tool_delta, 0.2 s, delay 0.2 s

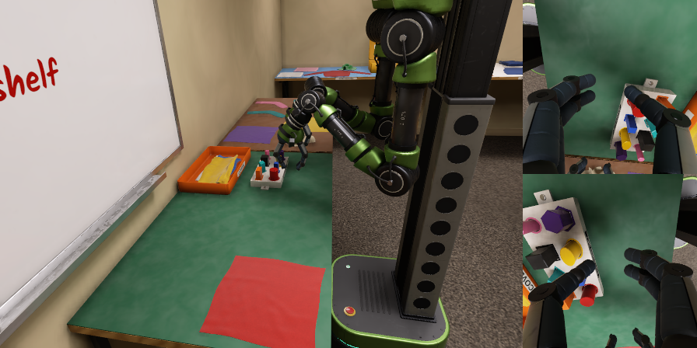R 118 490 1207, 0 100 0, 96 0 -28, 36, tips 0 -27 145, 12 26 147, -12 25 146. L 79 492 1020, 0 100 0, -99 0 13, 36, tips 0 27 146, 12 -26 147, -12 -26 147. Base. Camera 614, -3 46 89, 100 6 0

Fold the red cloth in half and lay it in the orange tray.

R500500500500500500501t500501500i500500499m500500500 L500500500500500500499t500500500i500500500m500500500 B500593499
